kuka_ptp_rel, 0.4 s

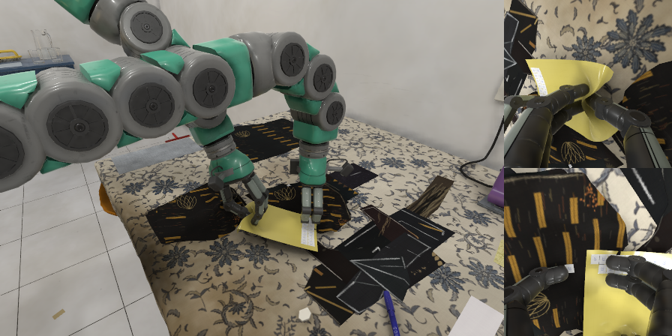R joints -1 29 -4 -1 -6 33 130, 825 -151 761, -7 -12 -99, -51 -85 14, 42, tips 0 -32 131, 12 28 130, -12 28 131. L joints -23 17 1 21 29 9 -46, 694 -133 792, 24 -37 -90, -67 60 -43, 0, tips 0 5 143, 12 -6 146, -12 -9 145. Camera 503 -536 1180, 37 77 -52, 90 -44 -1

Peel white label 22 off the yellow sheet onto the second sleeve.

R: PTP_REL {A1 1.36, A2 -3.87, A3 -0.60, A4 5.70, A5 2.06, A6 -5.52, A7 -2.29}
R: GRIP(39.9)
R: SET_thumb({thumb_x 0.0, thumb_y 3.1, thumb_z -2.2})
